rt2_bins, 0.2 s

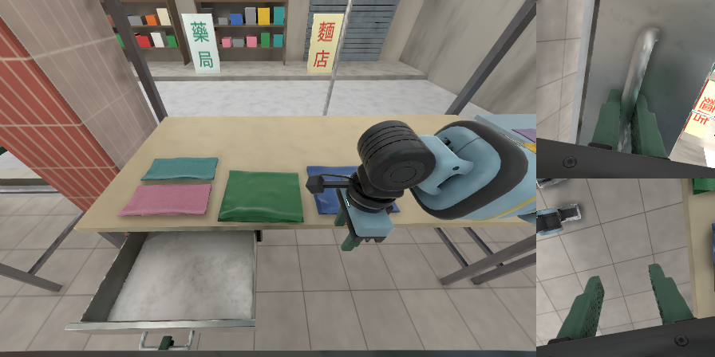R 384 -161 961, 0 0 -100, 100 -1 0, 46. L 222 251 705, 95 1 -31, 31 1 95, 12. Base. Head 0 45. Camera 194 0 1316, 71 0 -71, 0 -100 0

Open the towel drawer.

0 128 128 128 128 128 128 149 124 128 128 128 128 128 254 128 128 128 128 128
